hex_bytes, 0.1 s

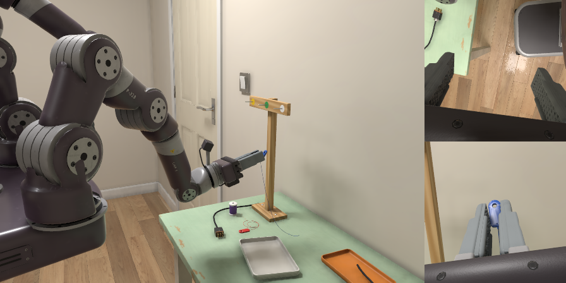R 126 277 907, 90 -28 32, 29 -16 -94, 15. L -270 184 893, 27 94 -18, -90 18 -40, 94. Base. Camera 1314, 0 25 97, 100 1 0

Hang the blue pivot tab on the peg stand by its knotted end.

87B7C680C7FF8DD847FFF800800800800800800000800800800
